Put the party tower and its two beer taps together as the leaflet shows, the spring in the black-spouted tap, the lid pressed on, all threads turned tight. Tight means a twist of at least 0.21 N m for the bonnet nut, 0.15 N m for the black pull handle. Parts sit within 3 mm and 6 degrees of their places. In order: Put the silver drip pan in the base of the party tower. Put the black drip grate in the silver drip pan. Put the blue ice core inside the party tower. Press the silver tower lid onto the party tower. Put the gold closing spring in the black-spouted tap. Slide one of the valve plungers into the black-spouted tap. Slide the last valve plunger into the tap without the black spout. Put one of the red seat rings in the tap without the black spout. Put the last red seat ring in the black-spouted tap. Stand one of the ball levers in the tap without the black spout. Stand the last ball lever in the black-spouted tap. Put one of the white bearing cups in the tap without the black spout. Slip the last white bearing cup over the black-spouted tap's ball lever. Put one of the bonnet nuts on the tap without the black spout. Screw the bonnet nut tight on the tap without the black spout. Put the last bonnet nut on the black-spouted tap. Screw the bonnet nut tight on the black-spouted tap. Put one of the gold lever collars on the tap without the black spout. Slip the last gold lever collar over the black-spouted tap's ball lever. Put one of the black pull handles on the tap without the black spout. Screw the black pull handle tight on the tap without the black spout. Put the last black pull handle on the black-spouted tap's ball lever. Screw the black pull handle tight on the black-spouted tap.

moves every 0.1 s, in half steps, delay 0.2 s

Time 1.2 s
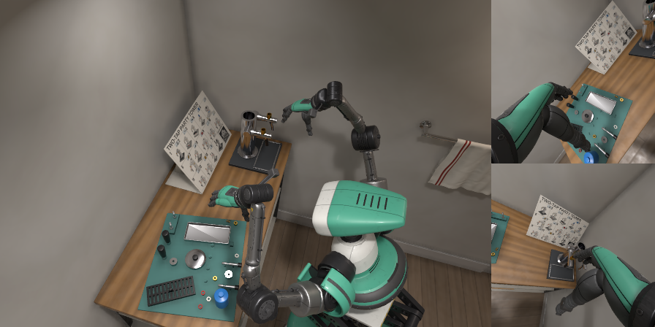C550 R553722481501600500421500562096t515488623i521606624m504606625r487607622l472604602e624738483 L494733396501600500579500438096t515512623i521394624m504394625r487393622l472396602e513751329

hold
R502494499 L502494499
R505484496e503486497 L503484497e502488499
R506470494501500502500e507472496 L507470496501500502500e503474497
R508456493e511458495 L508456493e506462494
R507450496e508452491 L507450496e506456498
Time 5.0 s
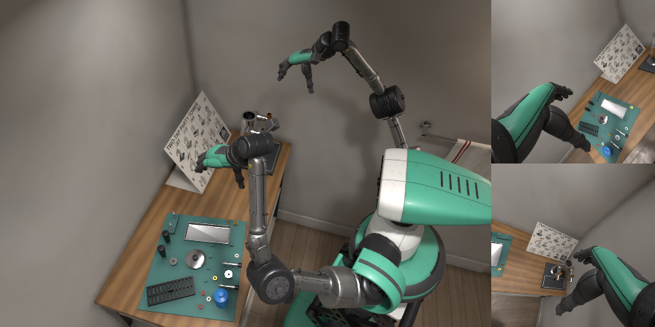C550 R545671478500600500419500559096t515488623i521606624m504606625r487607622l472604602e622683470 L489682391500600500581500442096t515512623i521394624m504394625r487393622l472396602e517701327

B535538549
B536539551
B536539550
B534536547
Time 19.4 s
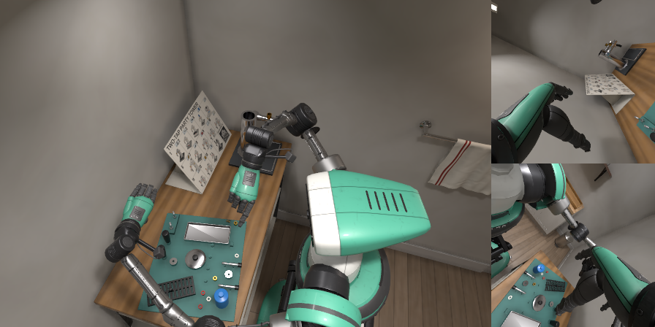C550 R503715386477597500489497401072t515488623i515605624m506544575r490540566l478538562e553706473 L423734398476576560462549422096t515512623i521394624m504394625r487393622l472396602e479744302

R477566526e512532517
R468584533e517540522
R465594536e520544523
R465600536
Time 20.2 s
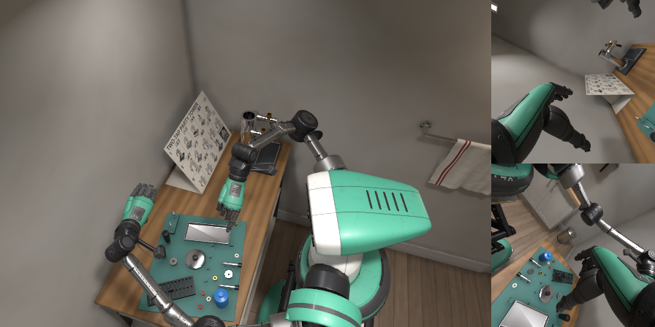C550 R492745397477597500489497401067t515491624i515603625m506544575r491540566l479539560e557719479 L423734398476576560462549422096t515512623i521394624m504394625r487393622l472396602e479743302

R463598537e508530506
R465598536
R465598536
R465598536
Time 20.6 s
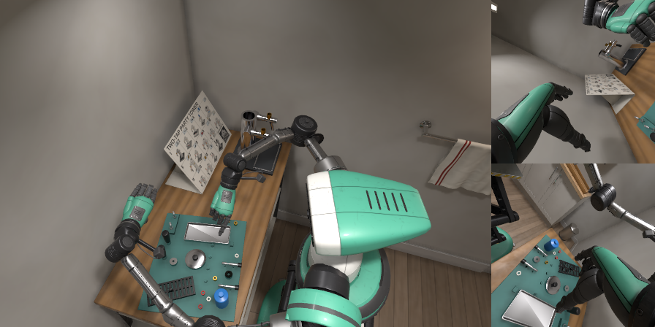C550 R484766405477597499489497401067t515491624i515603625m506544575r491540566l479539560e559727481 L423734398476576560462549422096t515512623i521394624m504394625r487393622l472396602e479744302

R466600538
R466600538e487530493
R463598537
R463596537
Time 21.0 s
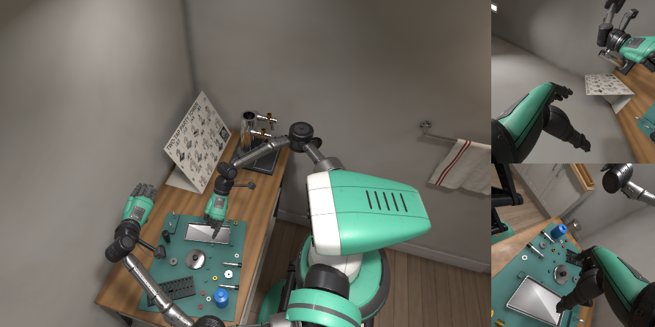C550 R477787412478597499489497401067t515491624i515603625m506544575r491540566l479539560e559736481 L423734398476576560462549422096t515512623i521394624m504394625r487393622l472396602e479744302

R467594535
R470588532
R478566524
R484542515
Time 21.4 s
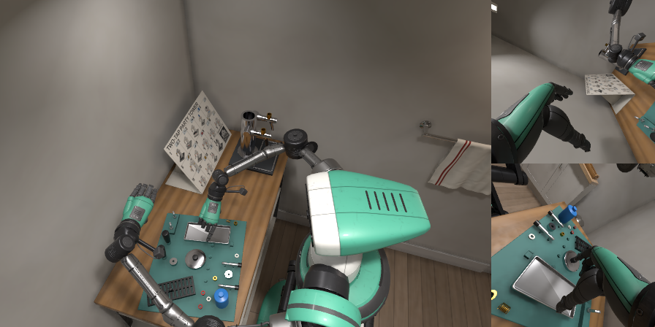C550 R471804419478597499489497401067t515491624i515603625m506544575r491540566l479539560e555743478 L423734398476576560462549422096t515512623i521394624m504394625r487393622l472396602e479744302

R490520509503500501500
R497510503
R499504503
R501502502500500500500
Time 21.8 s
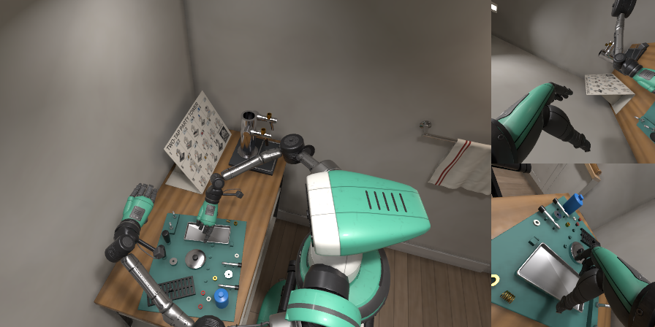C550 R467815423477597500489497401067t515491624i515603625m506544575r491540566l479539560e553748476 L423734398476576560462549422096t515512623i521394624m504394625r487393622l472396602e479744302

hold
hold
hold
R500514500500498500500e494500495
R498530501e491506492
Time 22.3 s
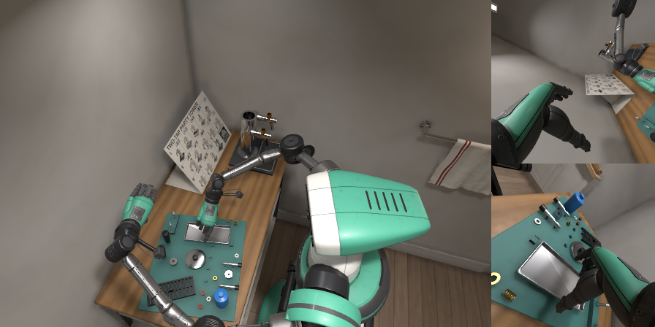C550 R467815423477597500489497401067t515491624i515603625m506544575r491540566l479539560e553748476 L423734398476576560462549422096t515512623i521394624m504394625r487393622l472396602e479744302

R498536501500498500500
R502532499
R502518499
hold
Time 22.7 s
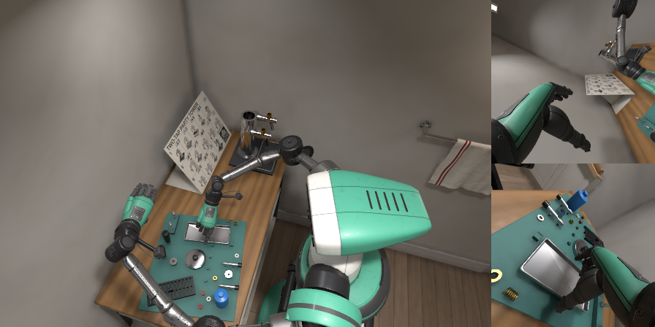C550 R467820423477597500490497400067t515491624i515603625m506544575r491540566l479539560e551749475 L423734398476576560462549422096t515512623i521394624m504394625r487393622l472396602e479744302

hold
hold
hold
Rt500503501i500495501
Rt500505501i500492501
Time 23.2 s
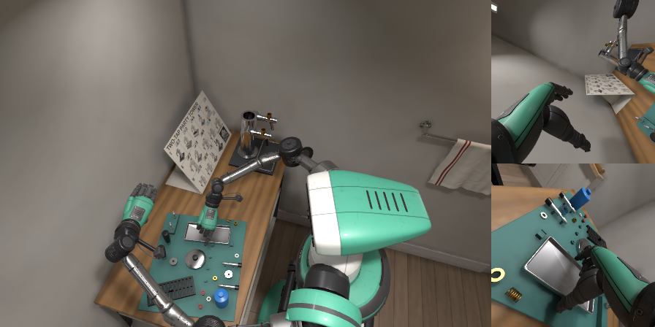C550 R467823423477597500491497400067t515491624i515603625m506544575r491540566l479539560e551750475 L423734398476576560462549422096t515512623i521394624m504394625r487393622l472396602e479744302

Rt500505500
Ri499500500
Rt500503500i500503500
Rt500504500
Rt499505500
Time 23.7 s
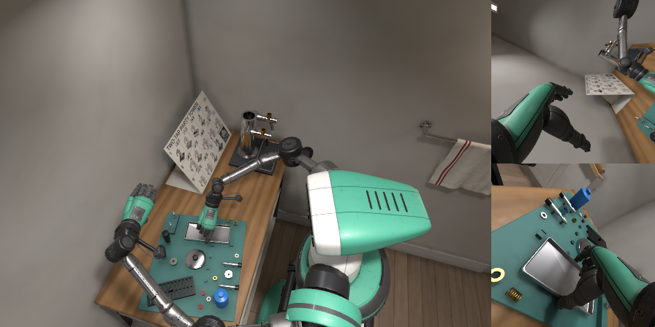C550 R467823423477597500491497400059t515496625i515596626m506544575r491540566l479539560e551750475 L423734398476576560462549422096t515512623i521394624m504394625r487393622l472396602e479744302

Rt499500500
Rt500507501i500491502m500500498r500500499l500501499
Rt500516501i500481502m500500497r500500497l500500497
R500496500t501525500i501474501m500500497l501500497
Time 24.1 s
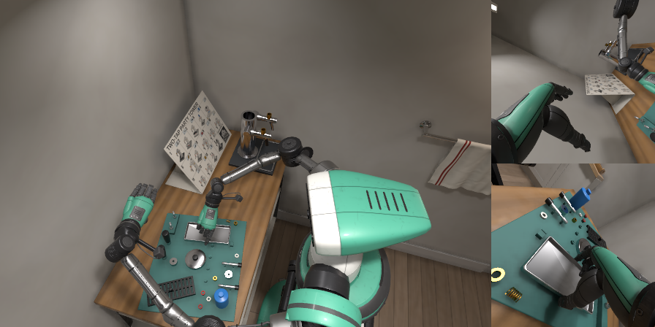C550 R467823423477597500491497400057t515499624i515599625m506544575r491540566l479539560e551750475 L423734398476576560462549422096t515512623i521394624m504394625r487393622l472396602e479744302

R500484500m500500497r500500497l501500497
R500470500i501478501m500500497r500500497l501501497
R500462500m500500497
R500466500m500500497r499500497l500500498
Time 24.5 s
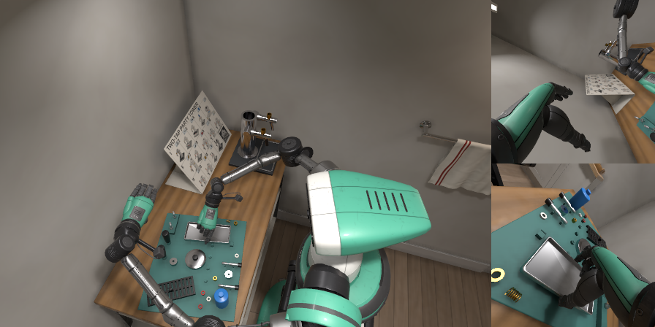C550 R467822423477597500491497400054t515500625i515594626m506544571r491540563l479539557e551750475 L423734398476576560462549422096t515512623i521394624m504394625r487393622l472396602e479744302

R499478498m500500497r499500497l500500498
hold
R500498500m501500497r500501498l500501498
hold
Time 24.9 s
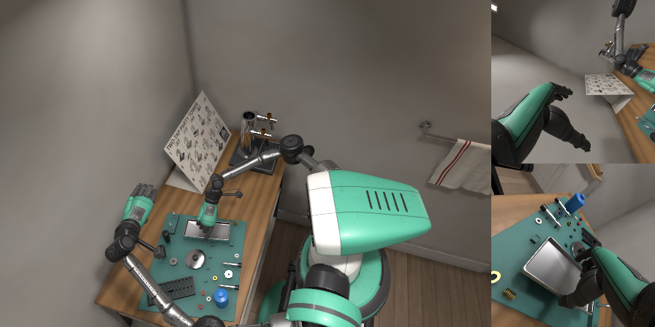C550 R467816423477597500491497400054t515501625i515595626m506544568r490540559l479540554e552748476 L423734398476576560462549422096t515512623i521394624m504394625r487393622l472396602e479744302

R503498503500502500500m500500497r500501498l500501498
R514494517500508500500
R527492533500516500500
R544490553500526500500t500524500m500501499r500502499l500501499e567478534
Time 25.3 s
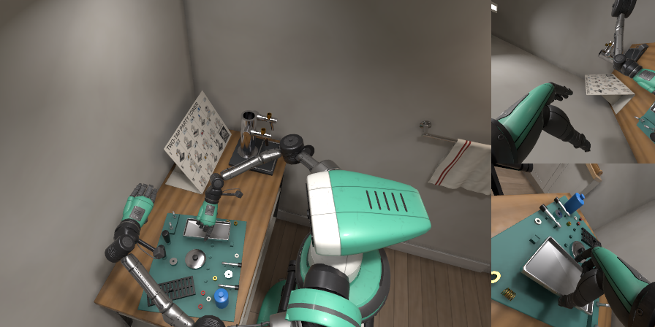C550 R467815423477597500490497401054t515501625i515595626m507544564r490541557l478541552e552748476 L423734398476576560462549422096t515512623i521394624m504394625r487393622l472396602e479744302

R557488568500534500500e585472537
R565488576500538500500e596472533
R567490576500538500500e602474525
R569494575500538500500e601474517
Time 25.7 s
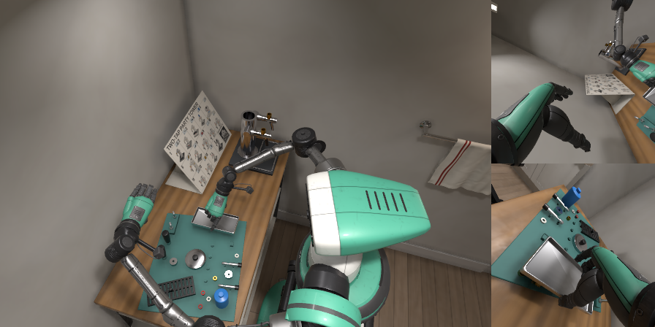C550 R475814433478597504474498404054t515501625i515595626m506545563r490542556l478542551e565744482 L423734398476576560462549422096t515512623i521394624m504394625r487393622l472396602e479744302

R571496572502538499500
R572498572501538497500
R572498572499538498500
R574502571500538500500
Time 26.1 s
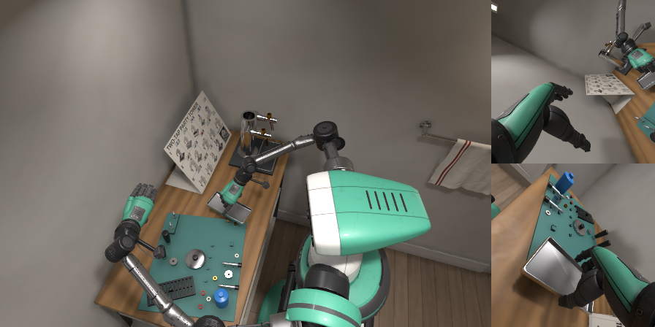C550 R491812451480597511445498416054t515501625i515595626m506545563r490543556l478542551e586739485 L423734398476576560462549422096t515512623i521394624m504394625r487393622l472396602e479744302

R576504569502538499500
R577506566502538499500
R577504566500538500500
R575506567500538500500
